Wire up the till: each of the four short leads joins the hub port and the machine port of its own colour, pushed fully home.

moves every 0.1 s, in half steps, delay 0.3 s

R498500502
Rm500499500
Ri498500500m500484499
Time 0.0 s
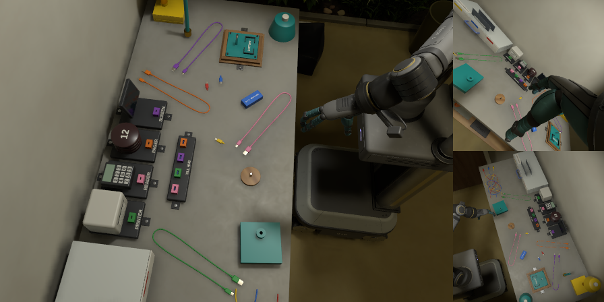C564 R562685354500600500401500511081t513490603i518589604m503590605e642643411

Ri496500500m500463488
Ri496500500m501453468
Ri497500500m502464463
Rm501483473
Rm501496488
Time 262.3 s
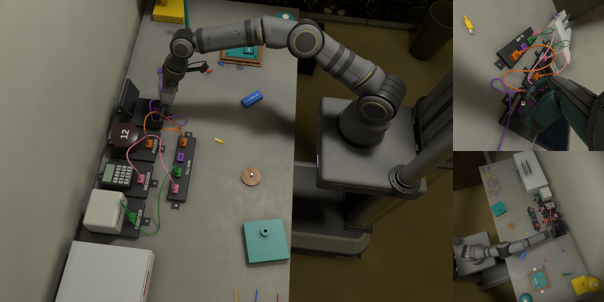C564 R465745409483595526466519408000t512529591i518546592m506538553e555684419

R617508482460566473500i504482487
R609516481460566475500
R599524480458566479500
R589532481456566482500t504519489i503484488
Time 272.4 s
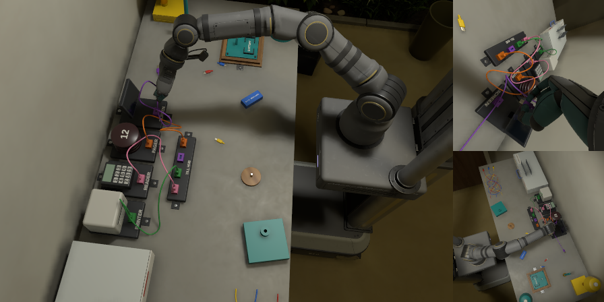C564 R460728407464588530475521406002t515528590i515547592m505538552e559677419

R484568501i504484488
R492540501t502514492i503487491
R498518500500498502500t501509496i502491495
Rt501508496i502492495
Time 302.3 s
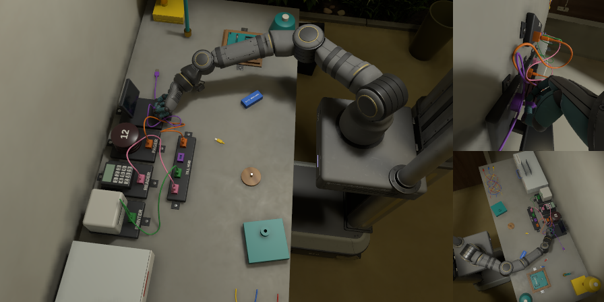C564 R452755407417555497494486401000t510531590i516547592m505537553e567713442

hold
R502500500
hold
R500500498
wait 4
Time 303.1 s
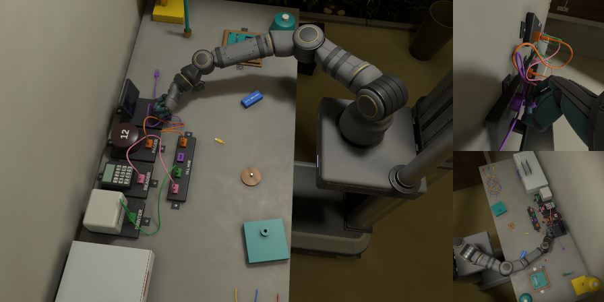C564 R452755407417555497494486401000t510531590i516547592m505537553e567713441

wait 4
R500500498
R498500498
hold
hold
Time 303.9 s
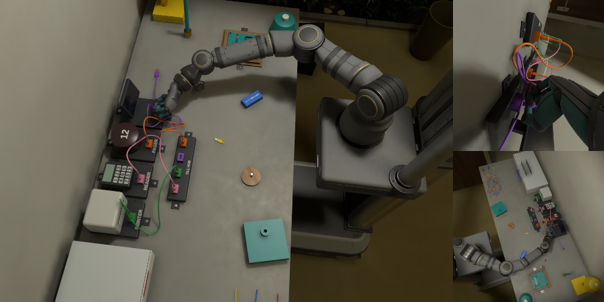C564 R452755407417555497494486401000t510531590i516546592m505537553e566713441

hold
hold
hold
hold
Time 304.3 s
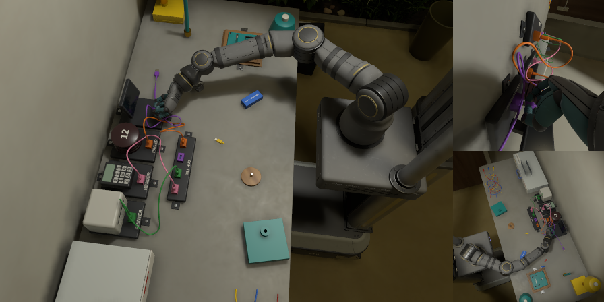C564 R451755407417555497494486401000t510531590i516546592m505537553e566713441

hold
hold
R498502500
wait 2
R500504500
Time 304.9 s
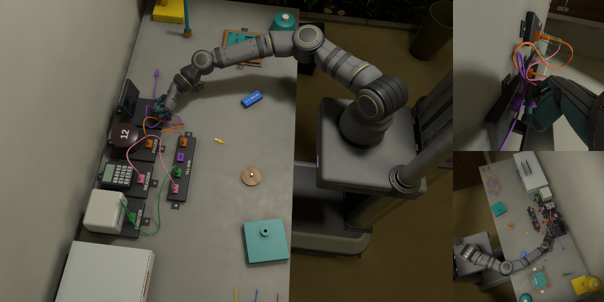C564 R451755407417555497494486401000t510531590i516546592m505537553e566713441

hold
hold
hold
hold
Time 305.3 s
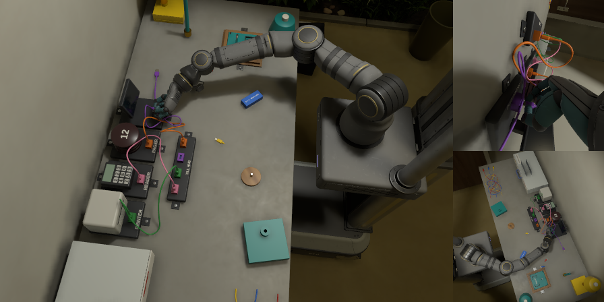C564 R451755407417555497494486401000t510531589i516546592m505537553e566713441

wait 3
R500502500498500504500
R500502500495500506500
R502502500491500511500
R502500500487500513500
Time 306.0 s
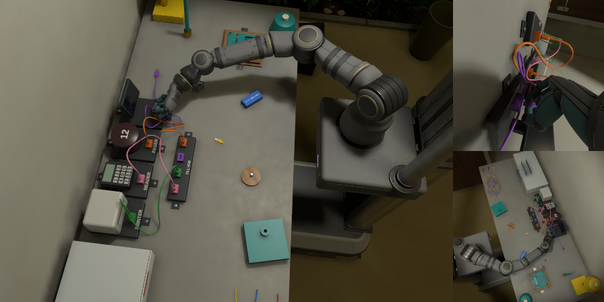C564 R451755407417555497494486401000t510531589i516546592m505537553e566713441

R502500502485500517500
R502500502485500517500
R500500502489500513500
hold
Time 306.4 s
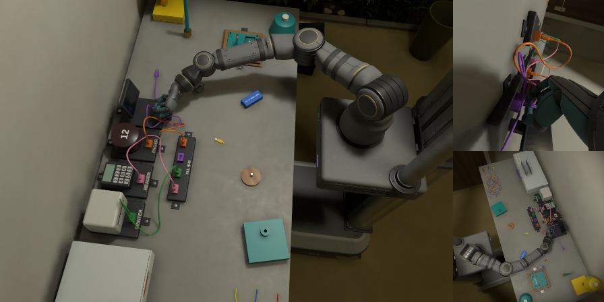C564 R451755407414551495495481402000t509531589i516546592m505537553e567717442

hold
hold
R500500500
hold
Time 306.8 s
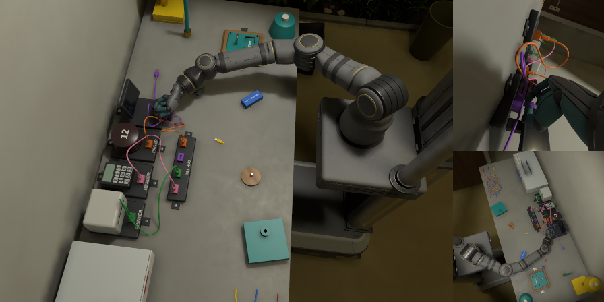C564 R451754407411545492497476403000t509531589i516546592m505537553e569722442

hold
Rt507517491i503484489
Rt507517490i503483488
Rt508518489i504483487
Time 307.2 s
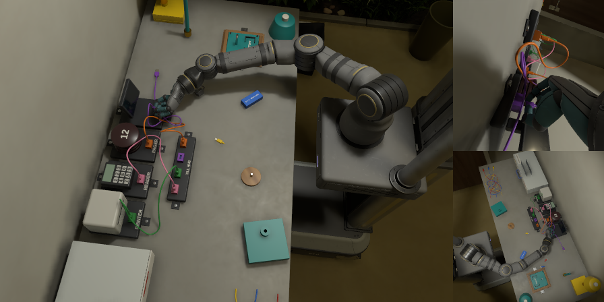C564 R452754407411544492497475403000t509531589i516546592m505537553e569723442

hold
hold
Rt507516491i503484489
Rt507515493i503486491
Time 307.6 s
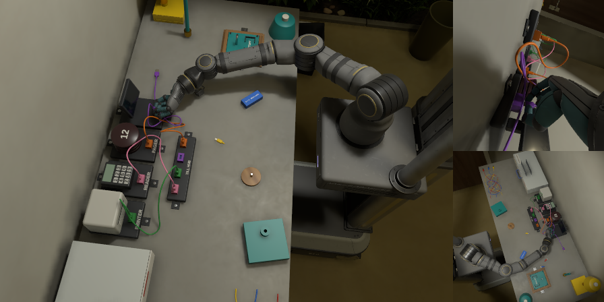C564 R452754407411544492497475403000t510531589i516546592m505537553e569723442

Rt507514493i503487491
Rt506513494i502487492
Rt506512494i502488492
Ri502488493
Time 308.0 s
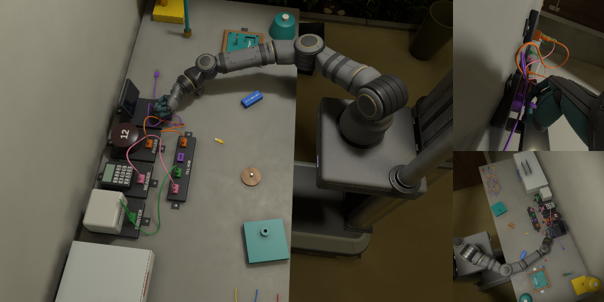C564 R452754407411544492497475403000t510531590i516546592m505537553e569723442

hold
Ri501489493
hold
Rt506511495
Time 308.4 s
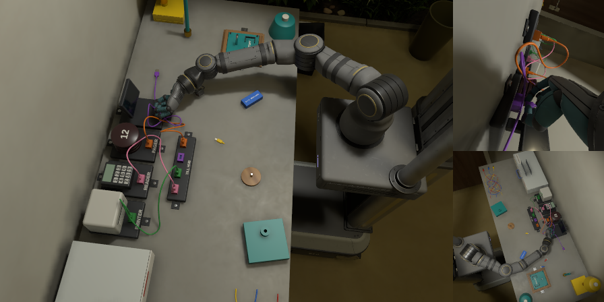C564 R452754407411544492497475403000t510530590i517546592m505537553e569723442

hold
hold
hold
R500502500500500496500
R500502500499502492500
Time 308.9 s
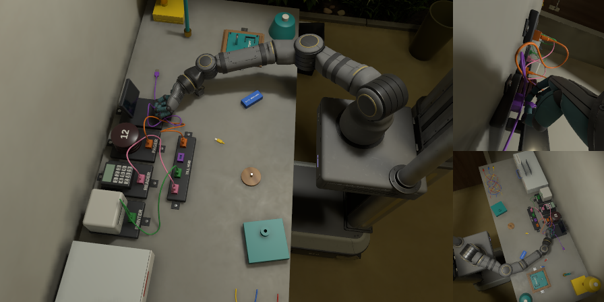C564 R452754407411544492497475403000t510530590i517546592m505537553e569723442

R500500498499502486500
R498500498497502482500
R498500498496502478500
R500500498498504478500
R500500498
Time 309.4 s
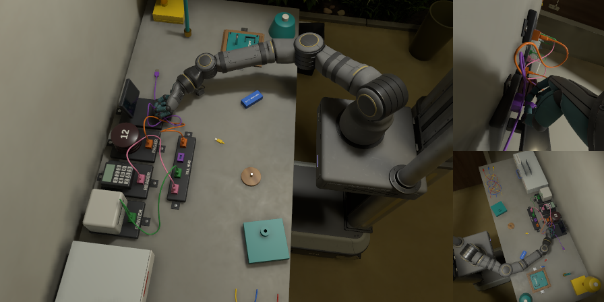C564 R452754407412547492495475403000t510530590i516546592m505537553e569721442

hold
R500502498500500496500
hold
hold
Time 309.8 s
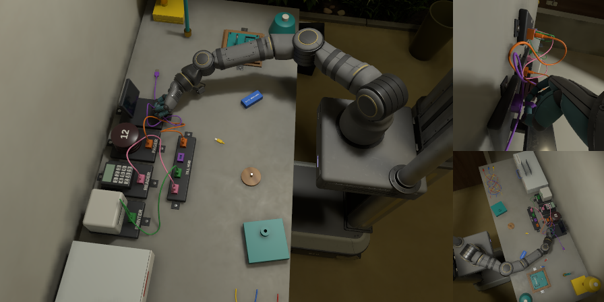C564 R451754407418556493491475404000t510530590i516546592m505537553e567716441

hold
hold
hold
hold
hold
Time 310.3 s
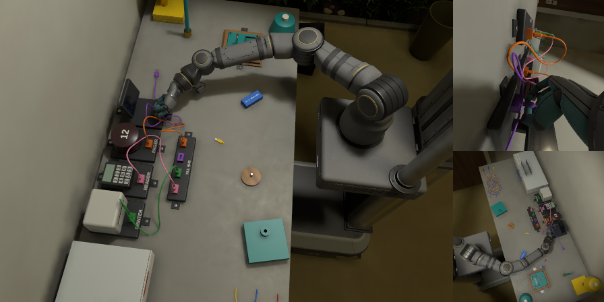C564 R451755407419558493491475404000t510530590i516546592m505537553e567716441

R502504498
hold
R502504500
R500504500
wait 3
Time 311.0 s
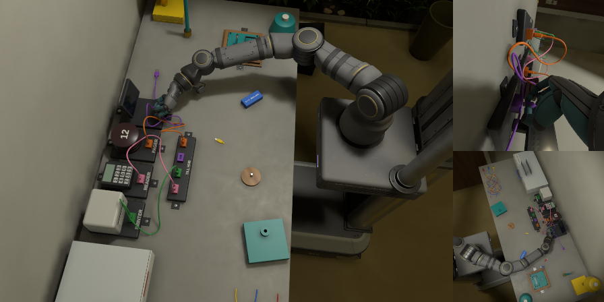C564 R452755407419558493491475404000t510530590i516546592m505537553e567716441

hold
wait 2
R500504498500504500500
R500504498500510500500
R500504498500514500500
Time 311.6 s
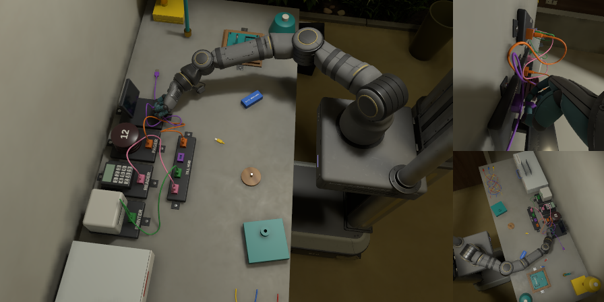C564 R451755407419558493491475404000t510530590i516546592m505537553e567716441

R500502500500514500500
R500502500500514500500
R500502500500514500500
hold
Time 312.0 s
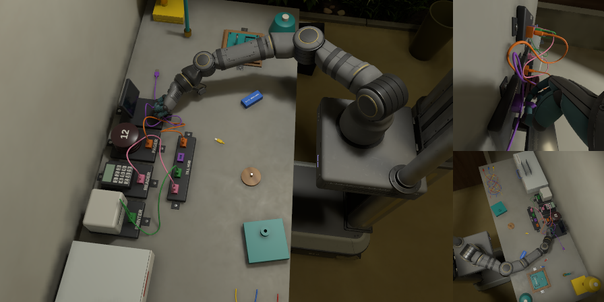C564 R451755407418558497486475404000t510530590i516546592m505537553e567715442

hold
hold
hold
hold
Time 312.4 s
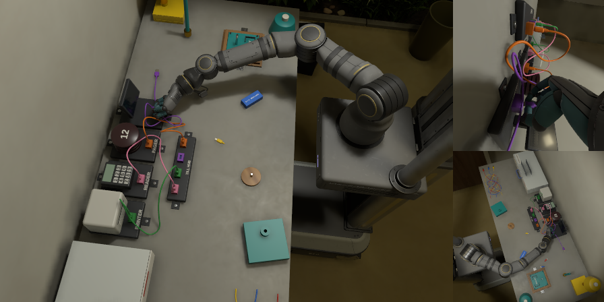C564 R451755407418558502480475405000t510530590i516546592m505537553e568714443

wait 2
R500502500500504500500
R500504498500508500500
R500504498500510500500
hold
R500504500500506500500
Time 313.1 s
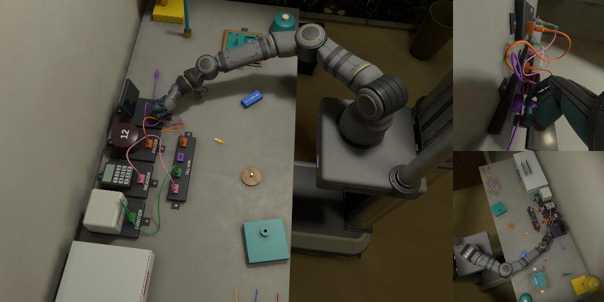C564 R451755407419558503478475406000t510530590i516546592m505537553e569714443

hold
hold
hold
hold
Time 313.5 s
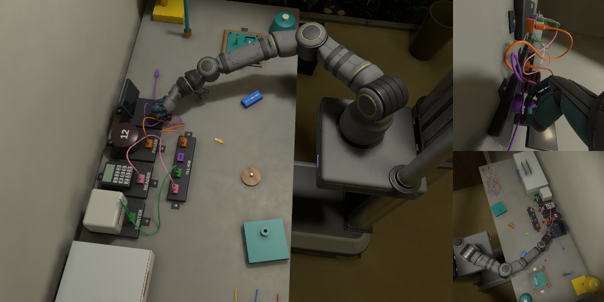C564 R451755407419558507474475407000t510530590i516546592m505537553e569713443

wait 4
R500504500496498498500
R500502500492496497500
R500502502485494493500
R502502502481494492500
R502502502479496490500
R502502502479498490500
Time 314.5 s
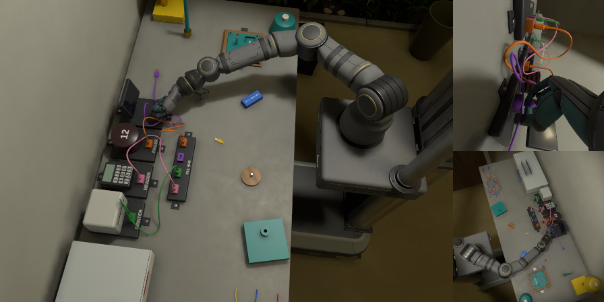C564 R451755407419559506474474407000t510530590i516546592m505537553e569713443

hold
R502504502492500495500
hold
hold
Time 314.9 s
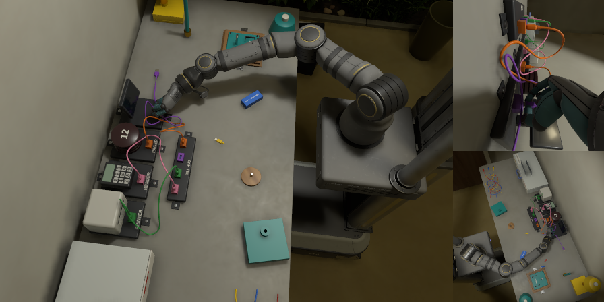C564 R451755408422563498475466409000t510530590i516546592m505537553e568715443

R502504500
hold
hold
hold
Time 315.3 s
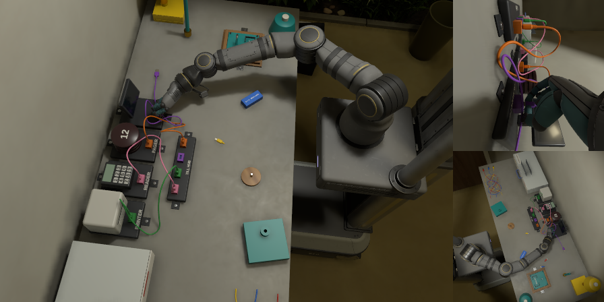C564 R451755408423564495474463411000t510530590i516547592m505537553e568715442

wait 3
Rt507517491i503484489
R500506500t508521486i504480484
R500508500t508522486
R500508500
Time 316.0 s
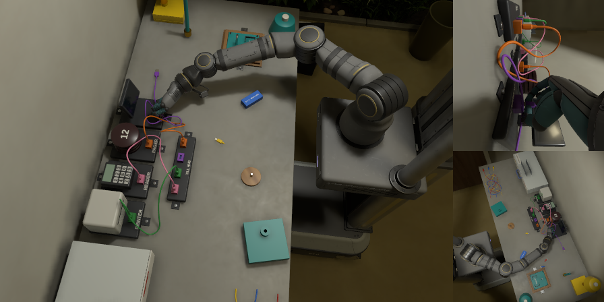C564 R451755408424564495474463411000t510530590i516547592m505537553e568715442

R500510500
hold
hold
hold
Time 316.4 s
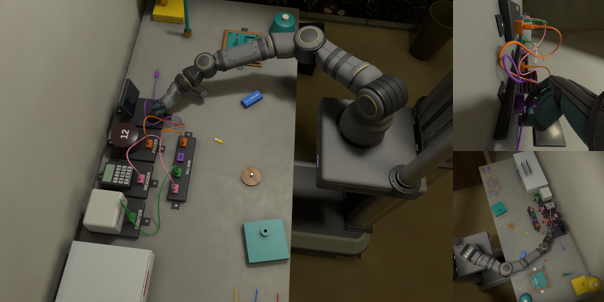C564 R451756408424564495474463411000t508532589i516547592m505537553e568715442

R498508502
Rt511519489
hold
hold
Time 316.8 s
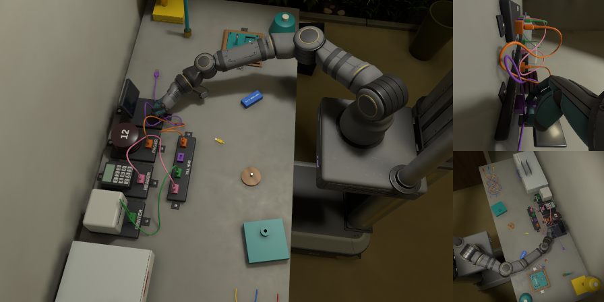C564 R451756407424564495474463411000t507533588i516547592m505537553e568715442

hold
Rt510517491i504482487
Rt510515492i504483488
Rt510514493i503484489
Rt510513494i503485490
hold
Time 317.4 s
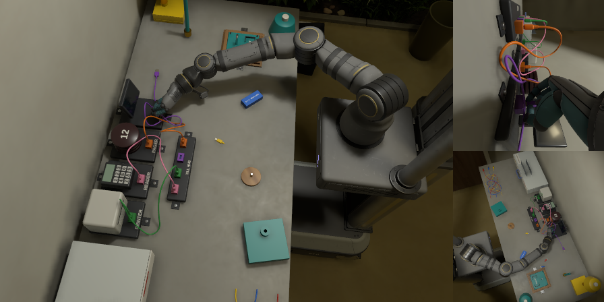C564 R451756407424564495474463411000t507533588i516547592m505537553e568716442

Rt510512495i503486491
Rt509512495
Rt508512494
hold
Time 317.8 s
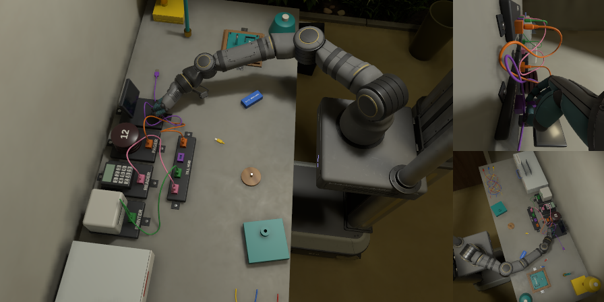C564 R451756408424564495474463411000t508532589i516547592m505537553e568716442

Ri503487492
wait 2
R500510500t508514493i503485490
R498512500
R498514500
R498516500
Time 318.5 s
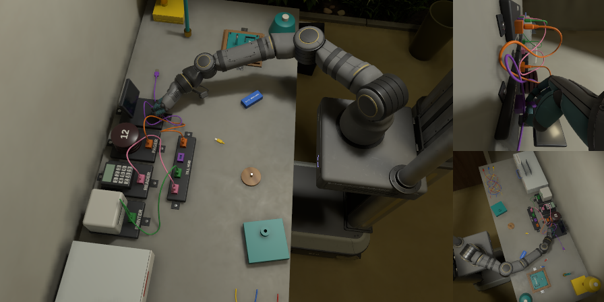C564 R451756408424564495474463411000t508531589i515547592m505537553e568715442

hold
hold
hold
hold
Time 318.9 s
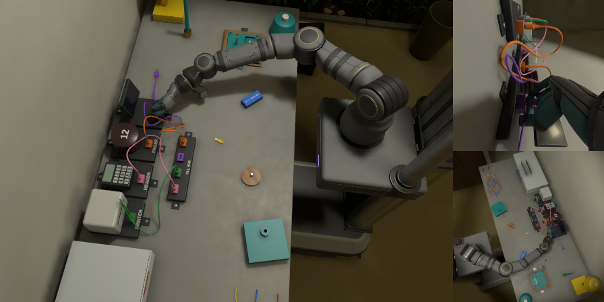C564 R451756408424564495474463411000t508532588i516547592m505537553e568716442

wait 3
R500510500t508511496i502487492
Rt509510497i502488493
R500508500t509509497
R500506500t508509497i502489494
R502506502t508508497i502490494
hold
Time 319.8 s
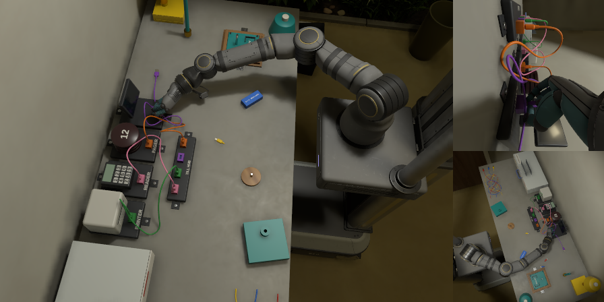C564 R451756408424564495474463411000t507532588i516547592m505537553e568716442

Ri502490494
hold
hold
R500506500
